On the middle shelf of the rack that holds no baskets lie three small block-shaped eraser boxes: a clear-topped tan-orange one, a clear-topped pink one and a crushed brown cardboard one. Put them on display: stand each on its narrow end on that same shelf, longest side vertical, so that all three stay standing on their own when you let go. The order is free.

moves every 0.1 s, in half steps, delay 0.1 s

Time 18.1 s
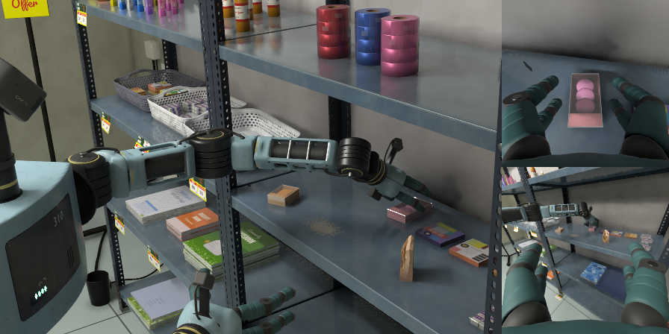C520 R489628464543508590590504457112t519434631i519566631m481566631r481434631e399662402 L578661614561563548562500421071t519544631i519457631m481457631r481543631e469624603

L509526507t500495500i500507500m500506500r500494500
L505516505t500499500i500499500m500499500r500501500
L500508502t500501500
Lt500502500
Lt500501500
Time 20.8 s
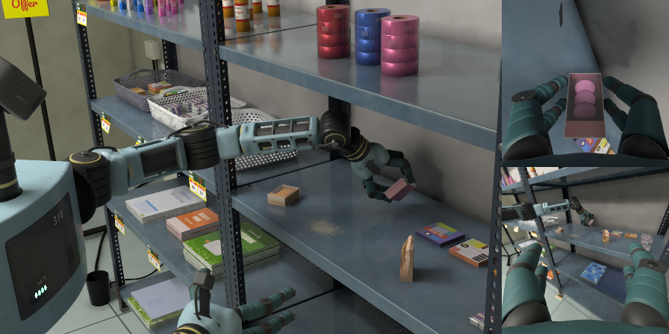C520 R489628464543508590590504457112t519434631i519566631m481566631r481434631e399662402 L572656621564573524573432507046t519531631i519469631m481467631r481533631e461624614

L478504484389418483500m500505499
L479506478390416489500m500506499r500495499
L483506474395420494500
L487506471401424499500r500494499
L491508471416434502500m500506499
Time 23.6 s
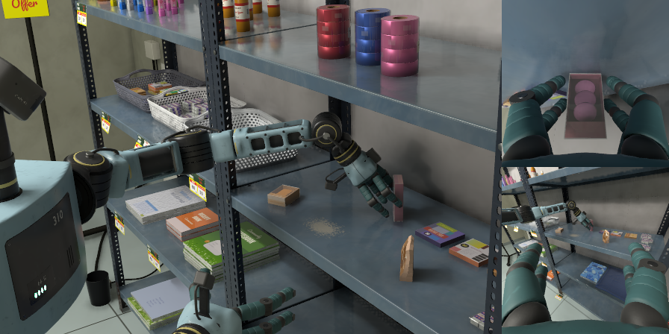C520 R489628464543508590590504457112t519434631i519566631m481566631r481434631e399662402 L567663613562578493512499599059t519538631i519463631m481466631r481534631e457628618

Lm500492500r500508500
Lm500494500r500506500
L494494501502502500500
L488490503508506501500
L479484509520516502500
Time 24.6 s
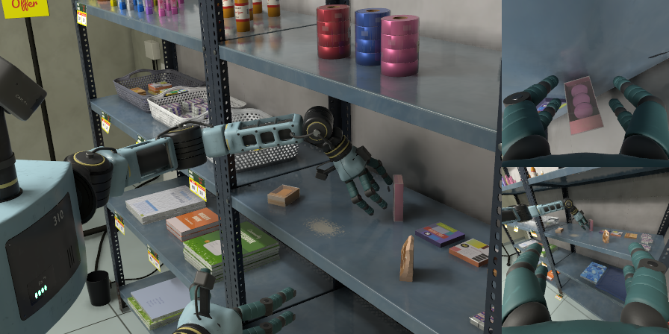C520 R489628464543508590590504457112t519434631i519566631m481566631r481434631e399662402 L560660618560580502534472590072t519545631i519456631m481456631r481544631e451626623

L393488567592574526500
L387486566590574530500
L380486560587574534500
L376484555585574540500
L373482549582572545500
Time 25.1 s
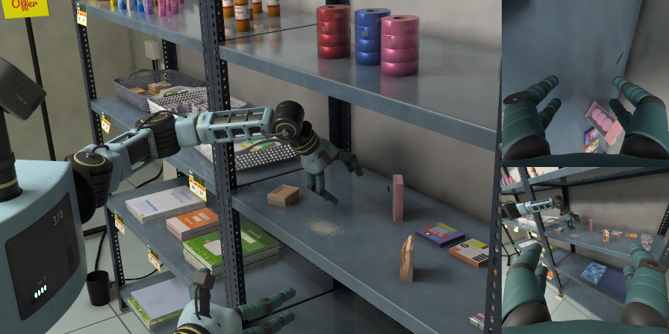C520 R489628465543508590590504457112t519434631i519566631m481566631r481434631e399662402 L540658631554581524574441533072t519545631i519456631m481456631r481544631e435621632

L370480541580572549500
L373482531577568553500e417470514
L384488522571564554500e427476509
L403496513563556553500
L431512512550546545500
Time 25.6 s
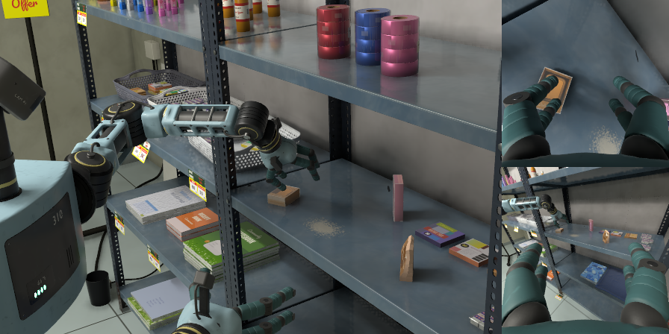C520 R489628465543508590590504457112t519434631i519566631m481566631r481434631e399662402 L515655640545578544589469466072t519545631i519456631m481456631r481544631e417615636

L459520511536534534500
L479518507521520522500
L490510503
hold
hold
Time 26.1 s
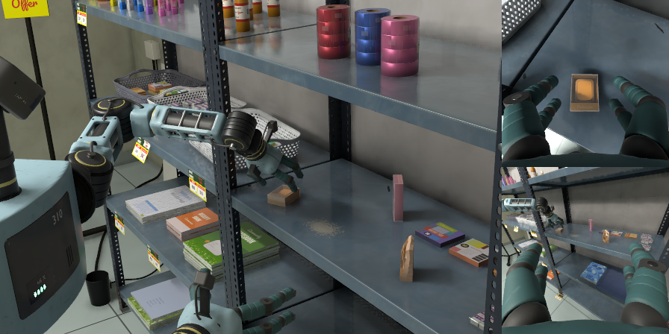C520 R489628464543508590590504457112t519434631i519566631m481566631r481434631e399661402 L506657642539575554582499442072t519545631i519456631m481456631r481544631e412613636

hold
L502512504i500501500m500501500
L505526507500498500500t500496500i500506500m500507500r500494500
L507536511i500503500m500504500r500497500
L508538513t500496500i500505500m500506500r500495500
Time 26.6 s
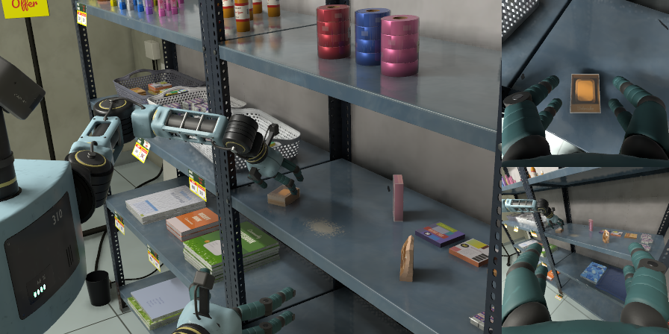C520 R489628464543508590590504457112t519434631i519566631m481566631r481434631e399661402 L507660643538575554582500442068t519543631i519459631m481458631r481542632e413613636

L505534511t500500499i500501500m500501500r500500499
L505528509t500499500i500500499m500499500
L503516506i500499500r500501500
hold
L498502500
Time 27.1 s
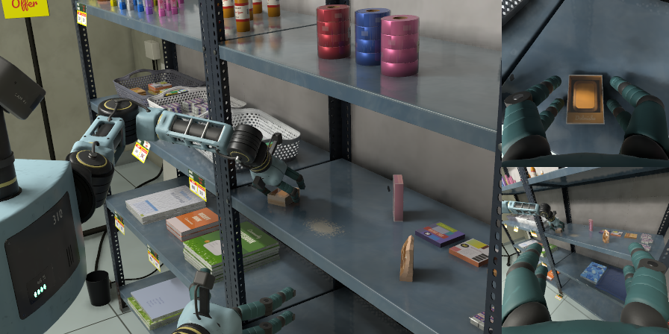C520 R489628464543508590590504457112t519434631i519566631m481566631r481434631e399661402 L509666645538575554582500443064t519540631i519460631m481460631r481541631e415613636

hold
hold
Lt500494500i500506500m500506500r500494500
Lt500499500i500502500m500502500r500498500
Lt500495499i500508499m500508499r500492499
Lt500495500i500505500m500505500r500495500
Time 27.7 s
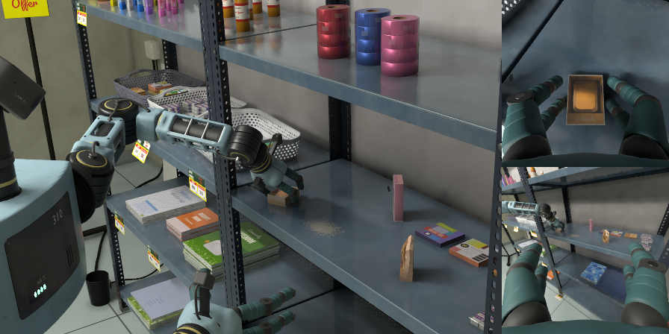C520 R489628464543508590590504457112t519434631i519566631m481566631r481434631e399661402 L509666645538575554582500443059t519537631i519462631m481462631r481538631e415613636

Li500505500m500505500r500495500
Lt500498500i500501500m500501500r500499500
Lt500496499i500508499m500508499r500492499
Lt500498500i500503500m500503500r500497500
Lt500496499i500506499m500506499r500494499
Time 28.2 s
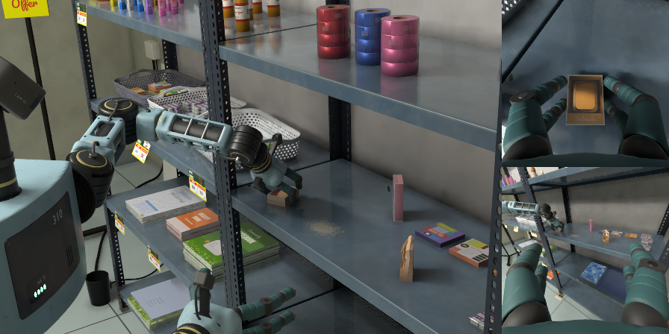C520 R489628464543508590590504457112t519434631i519566631m481566631r481434631e399661402 L509666645538575554582500443045t519531631i519470631m481468631r481532631e415613636

Lt500494499i500509498m500512498r500488498
L498496498500498498500t500500501i500499500m500502500r500498500
L502486498497494494500t500502501i500496501r500498500
L506474499490488485500
L516466498474472469500r500497500
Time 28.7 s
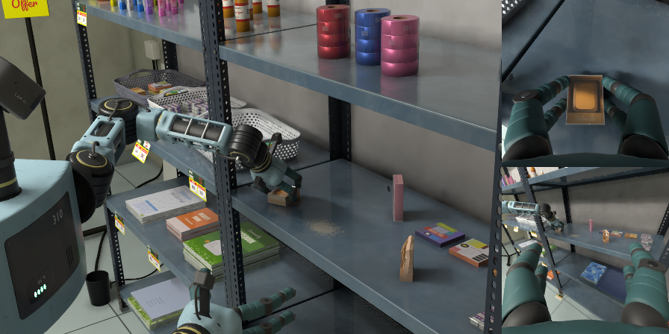C520 R489628465543508590590504457112t519434631i519566631m481566631r481434631e399661402 L509665645538575554583498444041t519529631i519472631m481468631r481532631e415613636

L526464499458454451500m500503500r500496500
L536468494442438436500
L541476491431428430500m500504500
L545486485425424428500r500496500
L548492480419424431500m500505500
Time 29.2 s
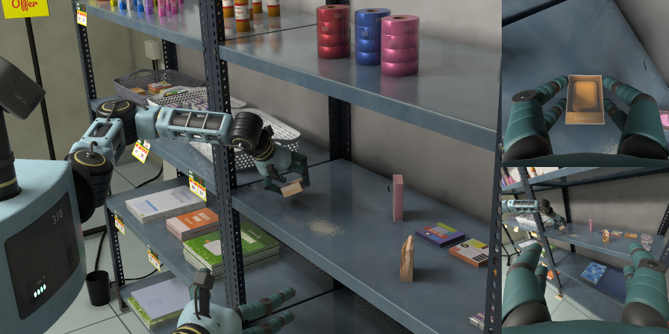C520 R489628465543508590590504457112t519434631i519566631m481566631r481434631e399661402 L515660644548576544587454483044t519530631i519470631m481468631r481532631e414614636

L549496474416424433500m500505500r500495499e512518501
L551498470412424438500e514520500
L552502464409424442500m500506499
L553504457405426447500r500495499
L557504453402428451500m500507499
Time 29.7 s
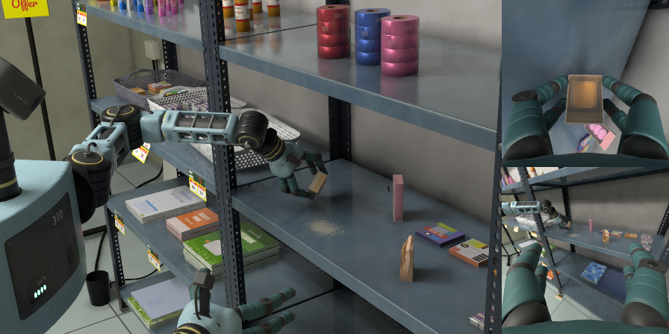C520 R489628465543508590590504457112t519434631i519566631m481566631r481434631e399662402 L526660638562573529550435557044t519530631i519470631m481468632r481531631e416617637

L558502449402430455500
L556504447405436461500m500507499r500494499
L550502450414442468500
L541506457429454476500
L530506466446466482500m500508499
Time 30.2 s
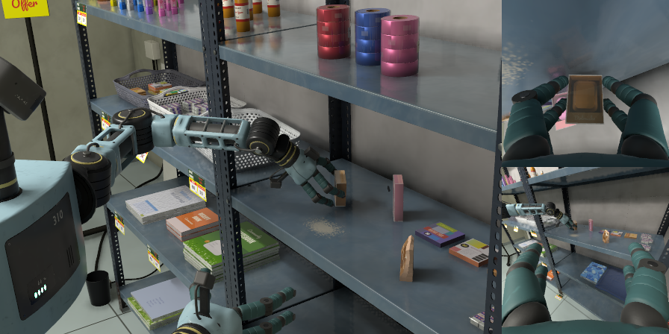C520 R489628465543508590590504457112t519434631i519566631m481566631r481434631e399662402 L538661628572568514500479598044t519530631i519470631m481468632r481531631e422620636

L518506478464480488500m500508498r500493499
L507502489481490494500
Lm500508498
hold
Lm500508499
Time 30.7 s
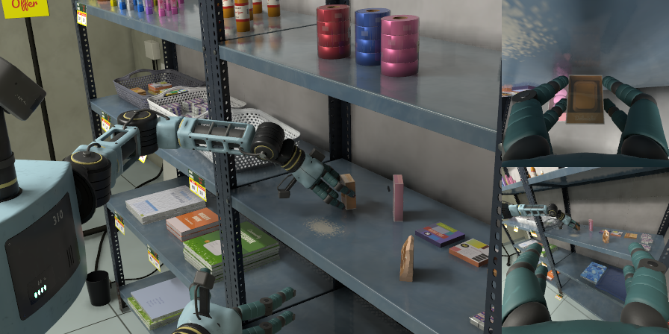C520 R489628465543508590590504457112t519434631i519566631m481566631r481434631e399662402 L541662625575566509488500599044t519530631i519470631m481469631r481532631e425620635

Lm500509499r500492499
hold
L498504498500500504500
L498512498499500508500
L498516498499500508500r500491498
L498514498
Lm500509498
Lm500510498r500491498
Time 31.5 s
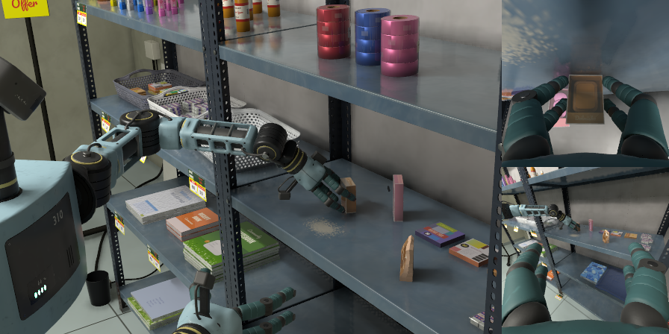C520 R489628465543508590590504457112t519434631i519566631m481566631r481434631e399662402 L541664625572569509488500599044t519530631i519470631m481469631r481531631e427621635

Lr500490498
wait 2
Lt500512500i500488500m500497500r500503500
Lt500513500i500487500m500494500r500506500
Lm500492500r500507500
Lm500491500r500508500
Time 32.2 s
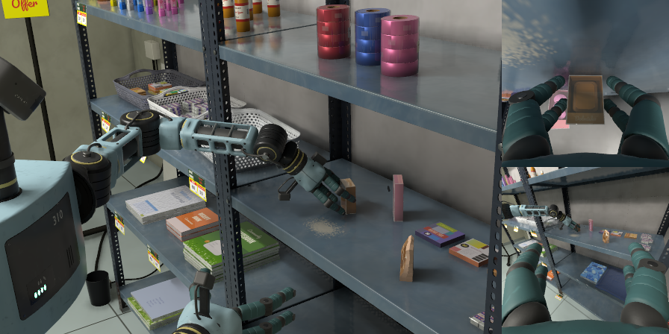C520 R489628464543508590590504457112t519434631i519566631m481566631r481434631e399662402 L541665625572569509488500599060t519539631i519462631m481467631r481534631e427621635

Lm500493500r500507500
Lm500495500
L492490499
L484476498
L467454496
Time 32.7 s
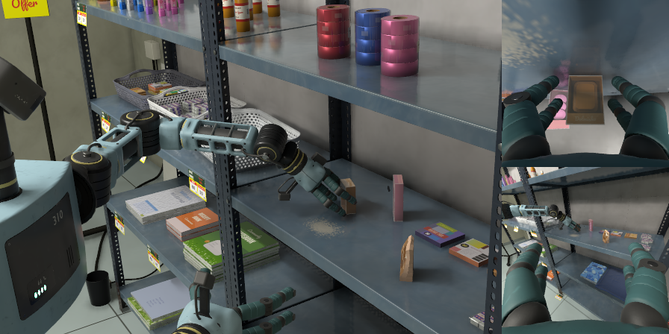C520 R489628465543508590590504457112t519434631i519566631m481566631r481434631e399662402 L541665625572569509488500599069t519543631i519457631m481458631r481542631e426621635

L449434494502500500500
L428428490506502501500
L408434489512506501500e423496511
L404450487516506500500
L414466488514506500500
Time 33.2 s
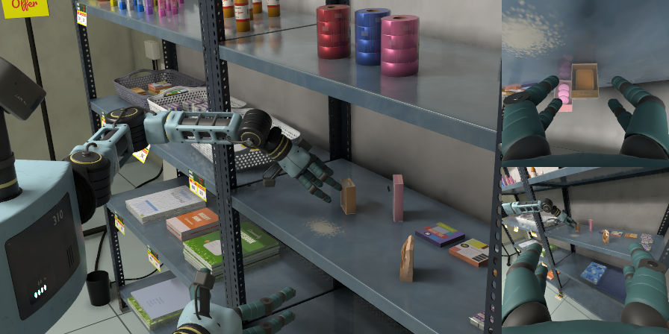C520 R489628465543508590590504457112t519434631i519566631m481566631r481434631e399662402 L531654624572569510489497599069t519543631i519457631m481457631r481542631e417619636

L437482491512506501500
L463492494
hold
hold
hold
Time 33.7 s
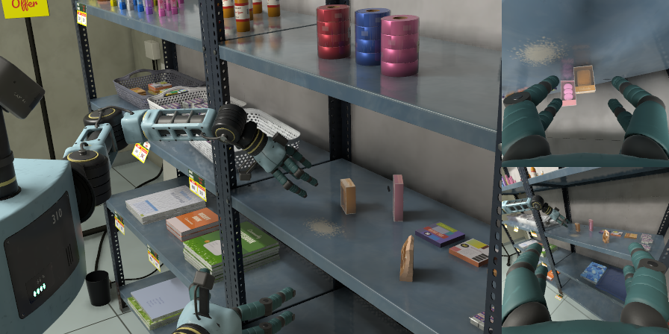C520 R489628464543508590590504457112t519434631i519566631m481566631r481434631e399661402 L520650623572568513492490599069t519543631i519457631m481457631r481542631e407619637

hold
hold
hold
hold
hold
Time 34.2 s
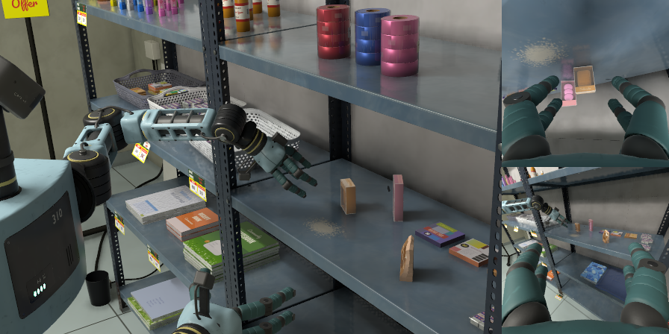C520 R489628464543508590590504457112t519434631i519566631m481566631r481434631e399661402 L519650623572568513492489599069t519543631i519457631m481457631r481542631e406619637

hold
hold
hold
hold
hold
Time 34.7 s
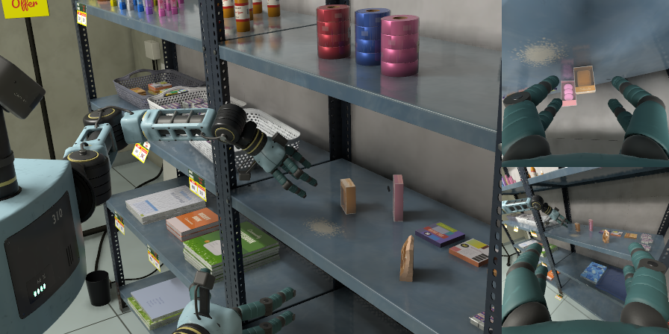C520 R489628464543508590590504457112t519434631i519566631m481566631r481434631e399661402 L520650623572568513492489599069t519543631i519457631m481457631r481542631e406619637

done
